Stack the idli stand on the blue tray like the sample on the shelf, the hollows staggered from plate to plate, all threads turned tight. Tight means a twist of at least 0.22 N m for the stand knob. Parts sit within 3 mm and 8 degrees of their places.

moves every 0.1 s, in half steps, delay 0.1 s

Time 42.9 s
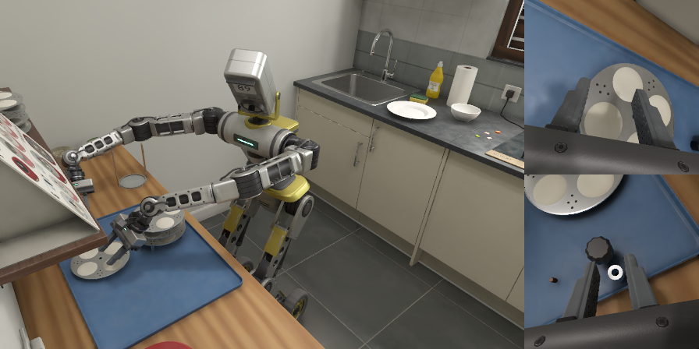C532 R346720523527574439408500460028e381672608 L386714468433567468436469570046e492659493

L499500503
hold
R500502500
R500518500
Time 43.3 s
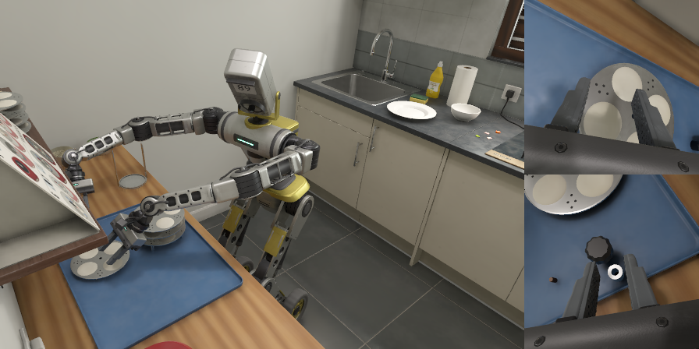C532 R346720523527574439408500460028e381672609 L386714468433567468436469570046e492659493

R500534500
R500538500
R500534500
R498520501
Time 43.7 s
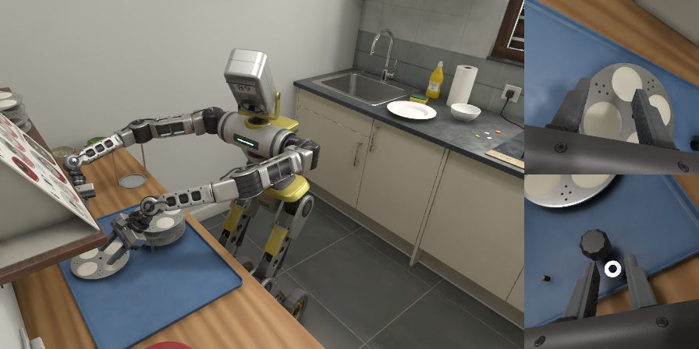C532 R346727523527574439408500460028e381675607 L386714468433567468436469570046e492659493

hold
hold
R502500499500500500482
hold
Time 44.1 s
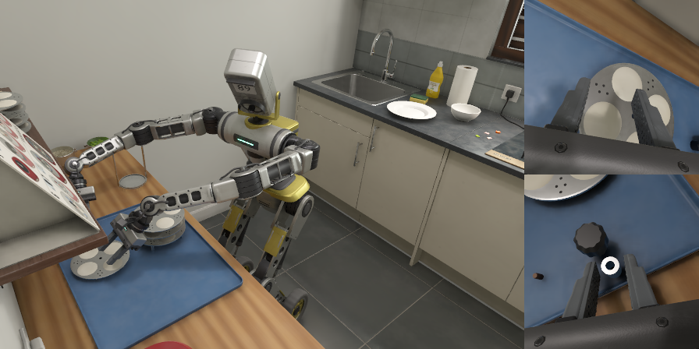C532 R345729523527574438408500460020e381675607 L386714468433567468436469570046e492659493

hold
hold
R500496500
R500478500
R500454500
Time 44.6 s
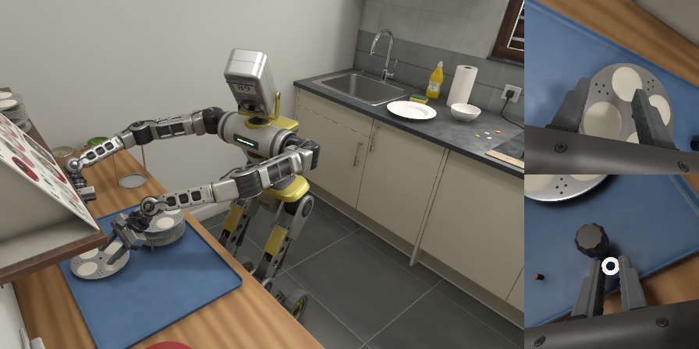C532 R346727523527574438408500460016e381675607 L386714468433567468436469570046e492659493

R503428501
R509410501500502500500
R521400498
R533400497500504500500
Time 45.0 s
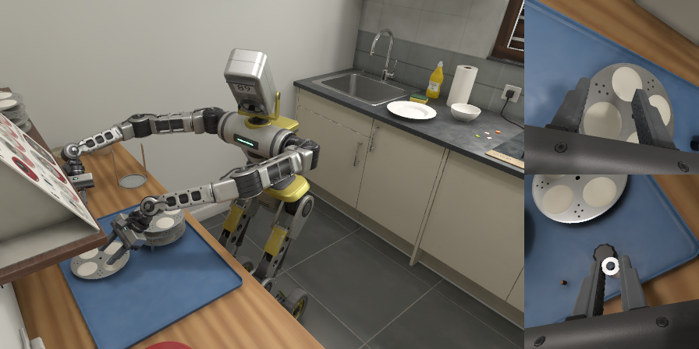C532 R348709523526574438408500461016e380667612 L386714468433567468436469570046e492659493

R552408495500508500500
R569420494499510498500e503462547
R584440493499512498500
R595458492499514498500
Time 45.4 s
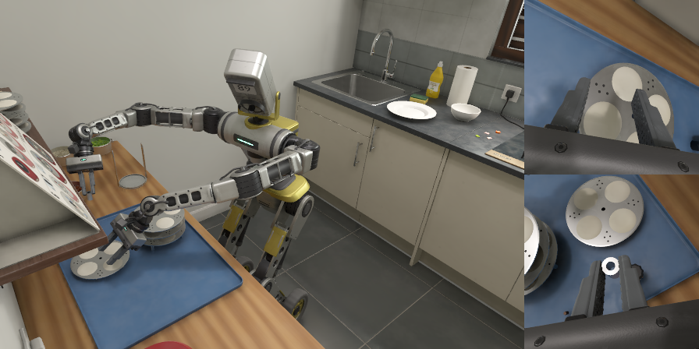C532 R362691522521574437405500468016e380659622 L386714468433567468436469570046e492659493

R603474491500516500500
R607486491500516500500
R607496491501516497500
R607502491501516497500
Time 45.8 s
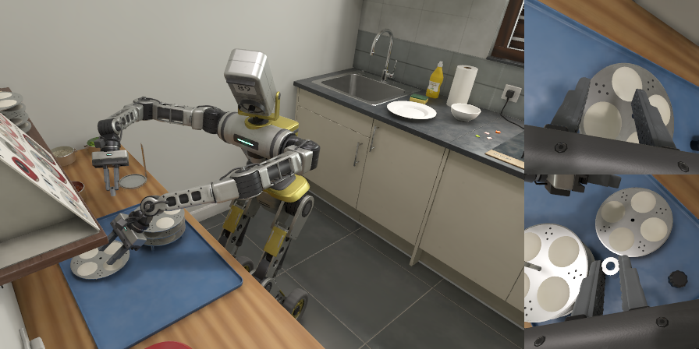C532 R384688520513574434402499480016e381657627 L386714468433567468436469570046e492659493

R606506489499516498500
R606506489500516500500
R599508493499514498500
R586512494499512498500e499484461
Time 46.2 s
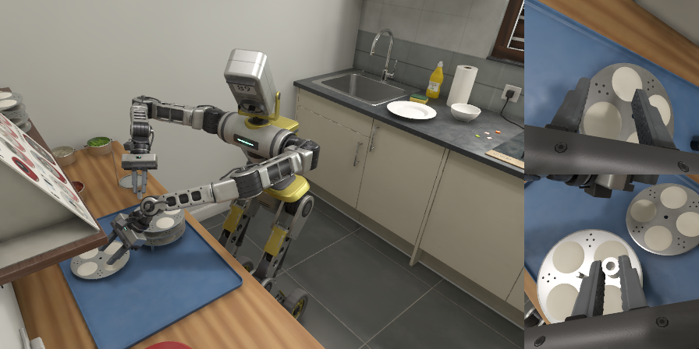C532 R407689518505574433400499491016e381655623 L386714468433567468436469570046e492659493

R555520496501508497500
R527522497502504499500
R509518501
R503506501
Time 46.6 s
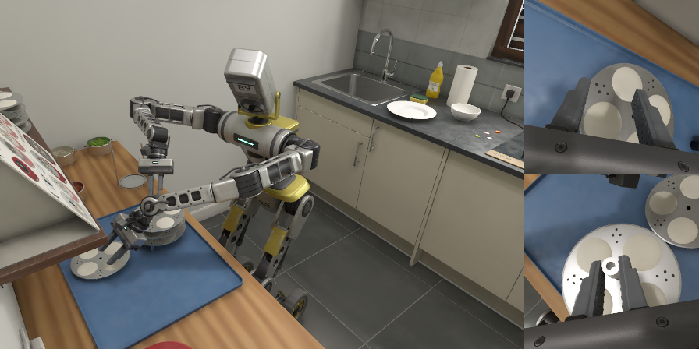C532 R415693517503575433400500495016e380654618 L386714468433567468436469570046e492659493

hold
hold
R499502498500502500500
R499504498
R502508499
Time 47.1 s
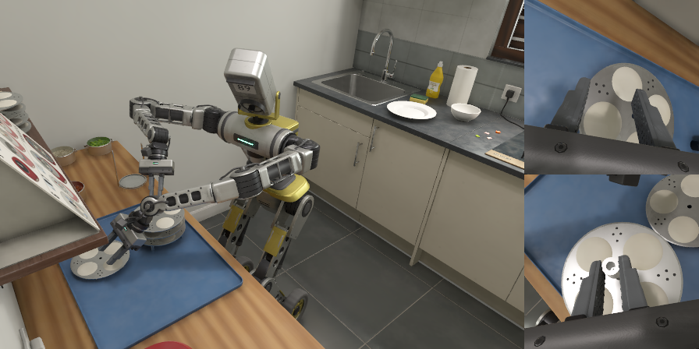C532 R415693517503575433400500496016e380654618 L386714468433567468436469570046e492659493

R500512500
R500520500
R500526500
R500534500
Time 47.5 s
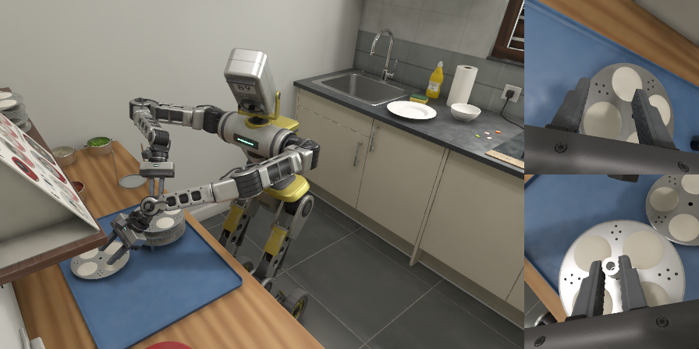C532 R415697517503575433400500496016e380656617 L386714468433567468436469570046e492659493

R501540502
R500536500
R500526500
R500514500
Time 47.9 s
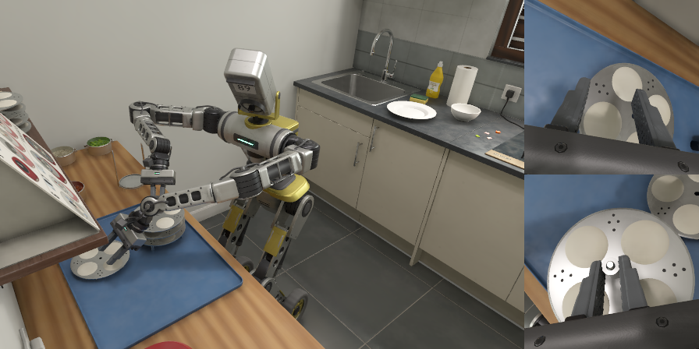C532 R415704517503575433400500496016e380659617 L386714468433567468436469570046e492659493

hold
hold
R500498500500500500530
hold
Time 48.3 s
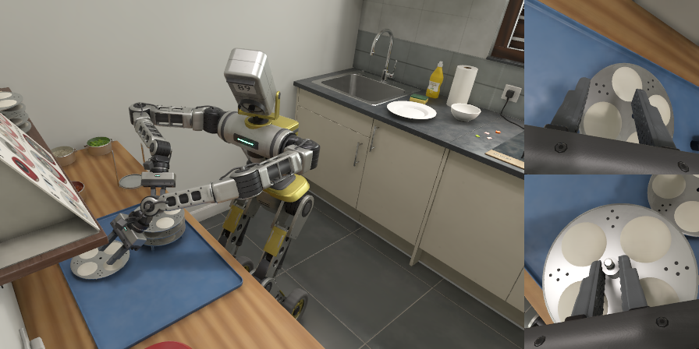C532 R415706517503575433400500496021e380660617 L386714468433567468436469570046e492659493

hold
hold
R499498503 L500502500
R499482518 L500508500
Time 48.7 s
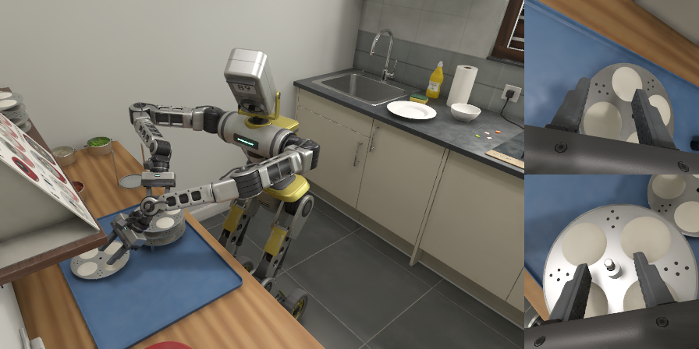C532 R415705517503575433400500496046e380660618 L386714468433567468436469570046e492659493

R498462531 L498514501
R494444531497508497500e505478537 L498520501
R486438523496516495500e505476533 L498522501502502499500
R458464509497524493500e505488526 L500518500
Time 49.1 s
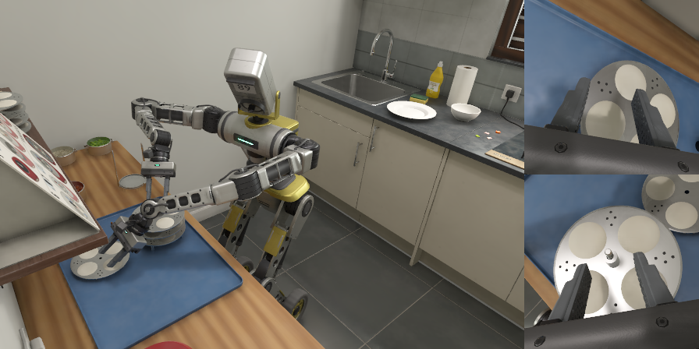C532 R414694523500573432400502502046e381655625 L386718468433567468436469570046e492661493

R430498495495530489500 L501514502500500500500
R411522486493532490500 L500508500
R406532484493532490500
R406538479493532490500
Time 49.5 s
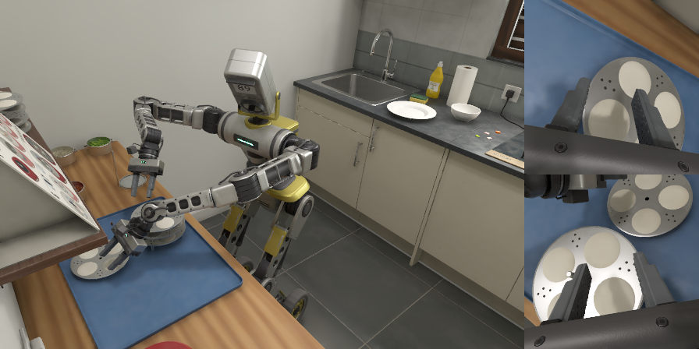C532 R396697521490571430404510525046e381658629 L386720468433567468436469570046e491663493

R409540471493532490500
R416538460493534490500
R421538451493534490500
R427538442494532492500e496512439
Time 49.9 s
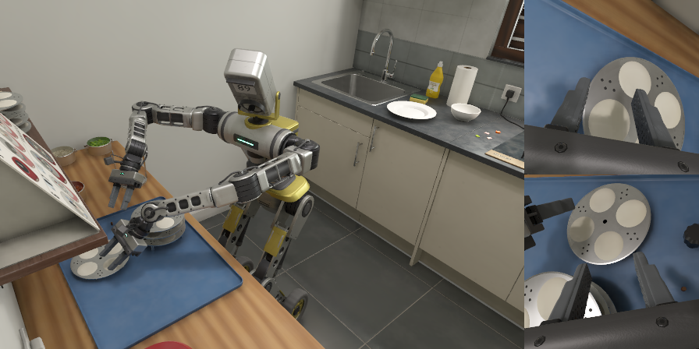C532 R377706513478569431414519547046e380662622 L386720468433567468436469570046e491663493

R431538436492532492500e498510429
R437542433492532491500
R445546438493532490500
R461542456494526492500
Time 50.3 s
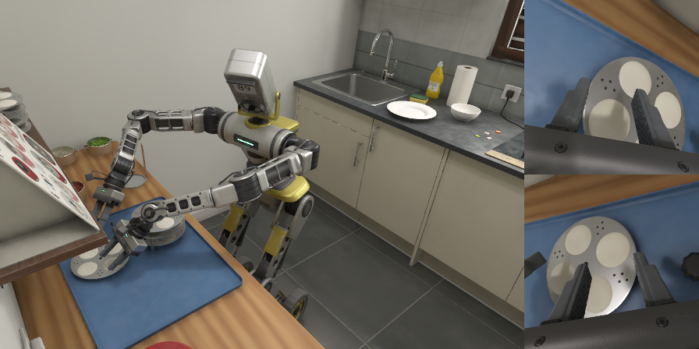C532 R363715499467568434429528565046e380666607 L386720468433567468436469570046e491663493

R478536474496520495500
R491520489
R500506496
hold
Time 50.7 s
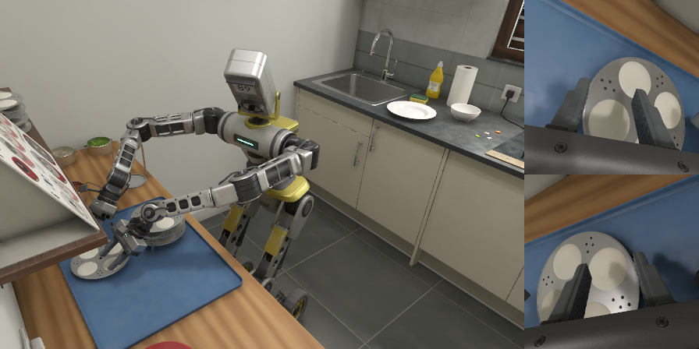C532 R360720496463567436436531570046e381670602 L386720468433567468436469570046e491663493

R500500500500500500500
R500504500 L500504500
R502522499 L498522501
R506540498 L499542503
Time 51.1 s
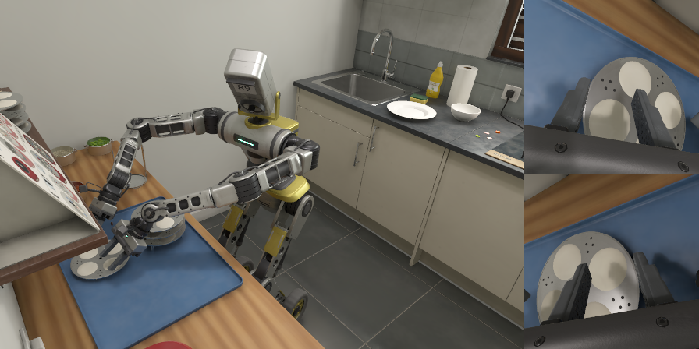C532 R360722496463567436436531570046e381671602 L386722468433567468436469570046e491664494

R507544495 L497544503
R508532492 L494532507
R510516487 L488518512
R512502486 L487502514
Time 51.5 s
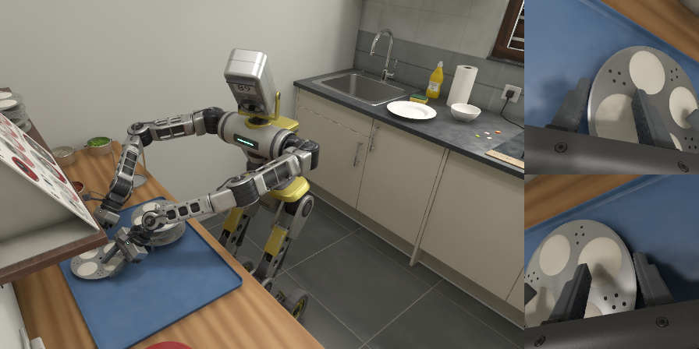C532 R362729494463567436436531570046e382674599 L384729470433567468436469570046e489669496

R509484490 L491484510
R509462492e497478499 L494464511501500502500
R510432493497496499500e494464502 L497436514501498502500
R511412495497494499500e494460511 L501414517501498502500
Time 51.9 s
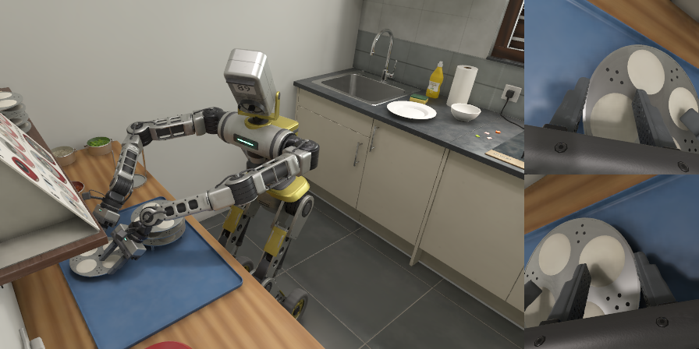C532 R362722494462568437436530571048e382670599 L384722470434567466434470569047e489664496

R516402497497490499500e494456516 L507402521503498501500
R520400502497488499500 L514400527503496501500e521428489
R531406511497486499500 L525406539503492501500e525422492
R544414521497484499500 L539418551503488501500e532422493
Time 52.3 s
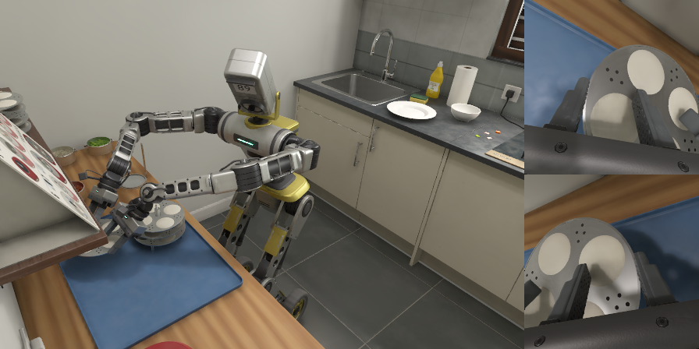C532 R365702496466567435431530566048e381662604 L388702473437568462430470565047e494649493

R560436533499480498500 L557440563502486504500
R573458543499480498500 L569460575502486504500
R579474549497480497500 L575476579503486501500
R582482550497480497500 L576484581503486501500e528452503
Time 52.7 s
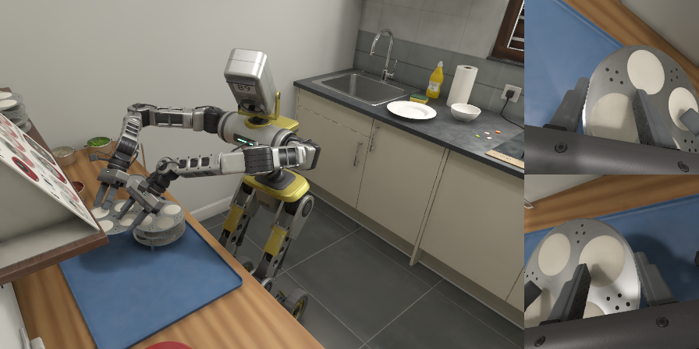C532 R377693506474568431424530558048e380658615 L403693486442567454422470555047e502636491

R583490552497482499500 L576488581503488501500e523456508
R585492551499482498500 L575492579503490501500e518464507
R582496550498484496500 L572496576503490503500e511472511
R576502546498486496500 L565502570502492504500
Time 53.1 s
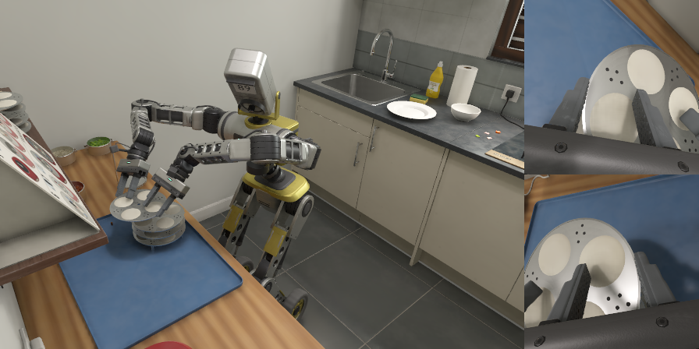C532 R393691518482568429418530549048e381658626 L421691501447568449417470547048e506627493

R559510531498488496500 L544510553501494502500
R540514518499490498500 L524514535
R527512506 L507510521
R517504499497496497500
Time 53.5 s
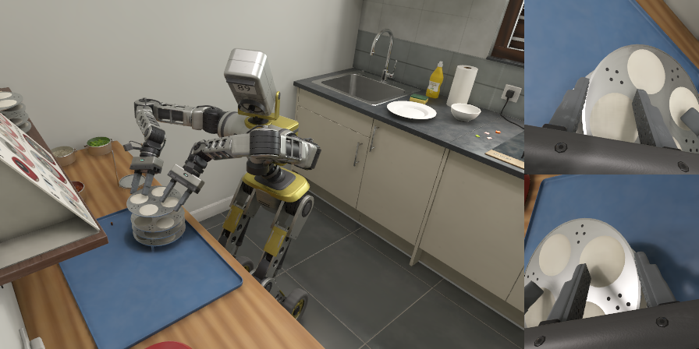C532 R400694523485568428416529546048e381660630 L428694508450567446415471543048e505626494

hold
L492496508
L492498508
R511508495 L492506508
R512516497 L493514509
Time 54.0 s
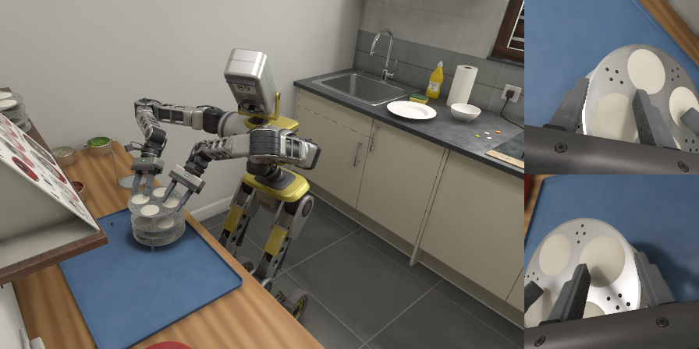C532 R400694523485567428416530545048e381660630 L429695508450568446415471543048e505627494

R512518497 L493516509
R512516497 L492514508
R511516495 L492514508
R511516495 L492514508
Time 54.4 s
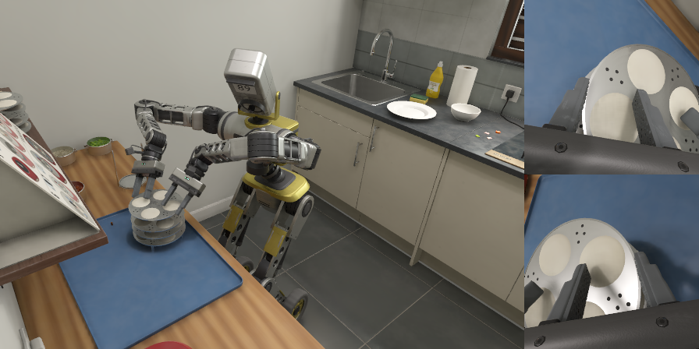C532 R400698524485567428416530545048e381662630 L429699508450568446415471543048e503629494

R513514495e499496498 L492514508
R513512495e498498496 L492512508
R513506495
hold
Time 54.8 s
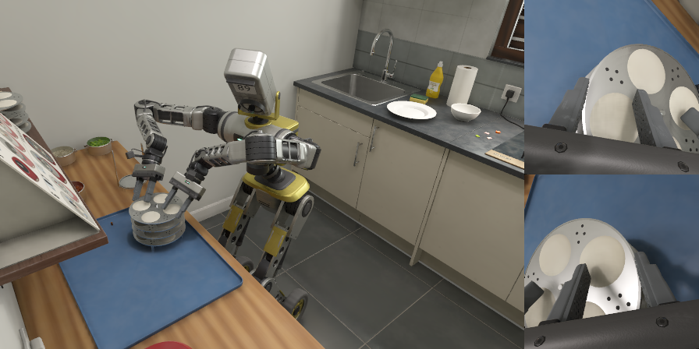C532 R400702523485568428416530545048e381662630 L429702508450568446415471543048e502631494

R512498497
hold
L494498507
R501498502 L505498502
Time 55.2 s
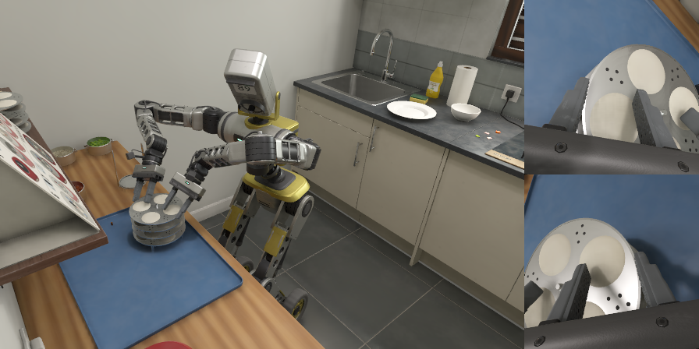C532 R400702524485567428416530545048e381662630 L429702508450568446415471543048e502631494

R490494507 L516494496
R479472511500500500500 L521480489
R472452510504502500500 L526466485
R450464500510504504500 L535452476
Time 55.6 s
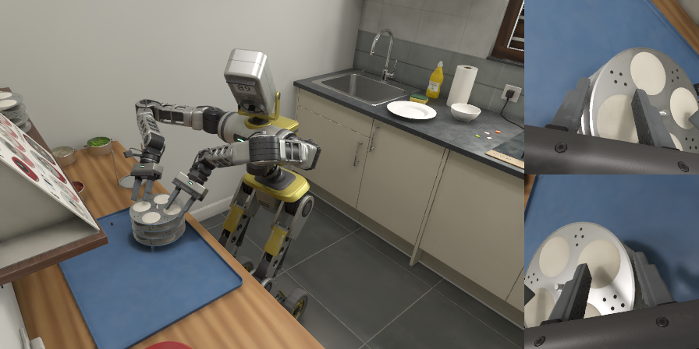C532 R397698525486567428416530545046e382660634 L432699507448567447416469544046e508628491

R425494488517506508500 L544444466e574464484
R407524481517508510500 L548442460e583466486
R400544480517508510512 L551442456e588474486
R402556479517508510500 L551442456
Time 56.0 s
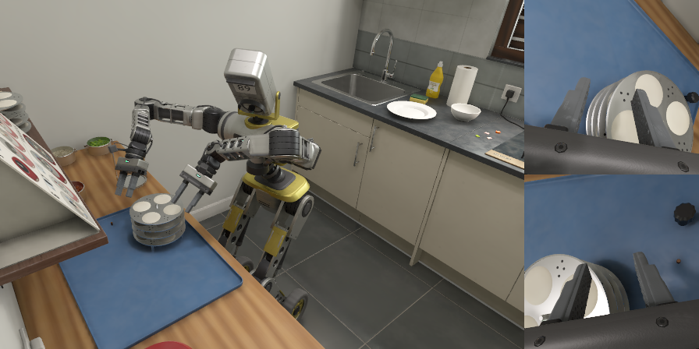C532 R380698523478574437417520552046e381659628 L442687500448567448416469544046e526621488

R404556480517508510500 L551442456
R405562482517508510500 L550444459
R410564482515508509500 L547448463
R431560486513508510500 L537458469500498500500
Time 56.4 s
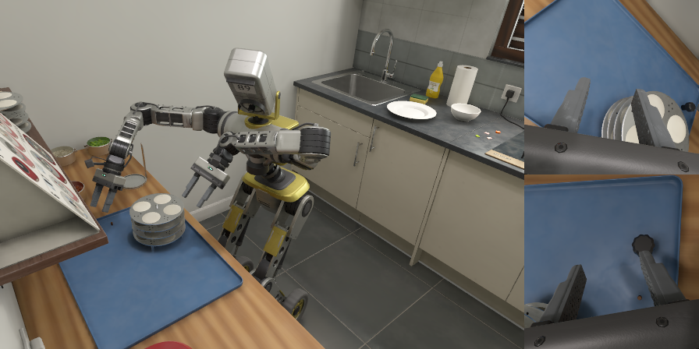C532 R359711518470580448419507558058e380662617 L453675490448567448416469544046e546620486

R456552493510506509500e500508463 L526470478
R477530497506504504500 L512484488
hold
R500502500 L499500498
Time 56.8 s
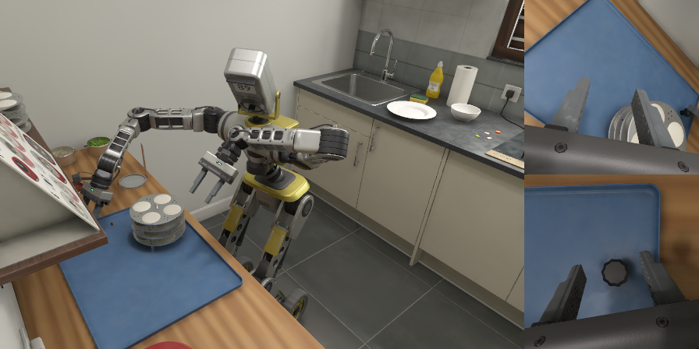C532 R350719516465582455421500561058e380663612 L457669487448567448416469544046e551621487

hold
R500504500 L500500500
R500518500
R502534499
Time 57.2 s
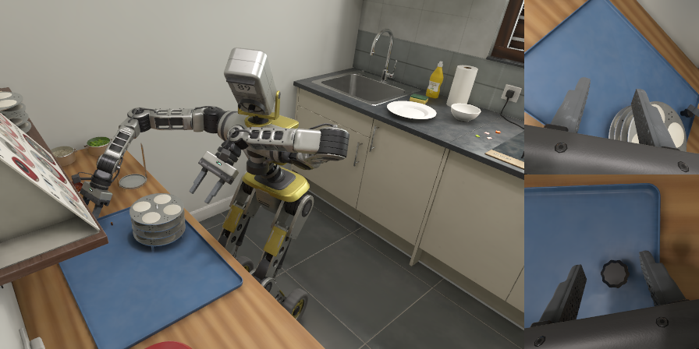C532 R351720517465582455421500561058e380664612 L457669486448567447416469544046e551621487

R502538499
R500534500
R500520500
hold
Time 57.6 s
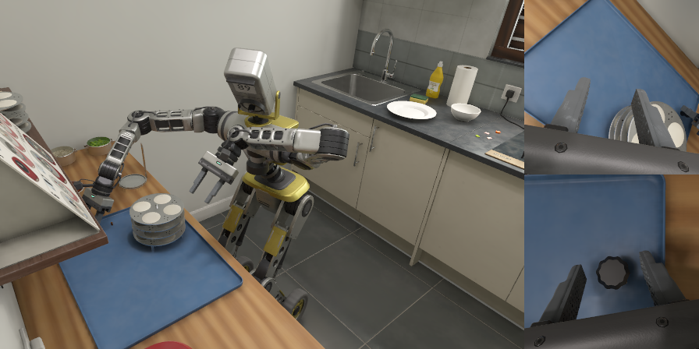C532 R351728516465582455421500561058e380667611 L457669486448567447416469544046e551621487

hold
R500500500500500500465
hold
hold
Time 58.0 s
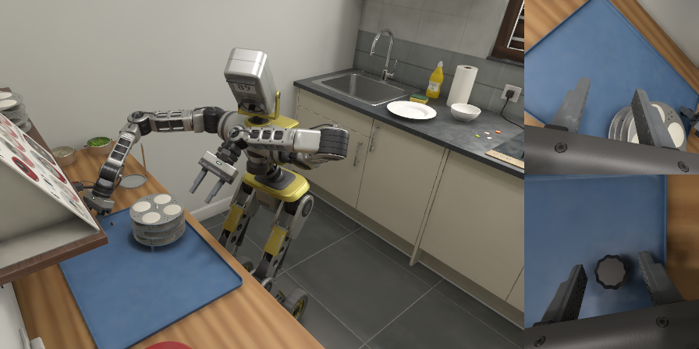C532 R351728516465582455421500561032e380667611 L457669486448567447416469544046e551621487

hold
R500496500
R500476500
R502452499
R506430499
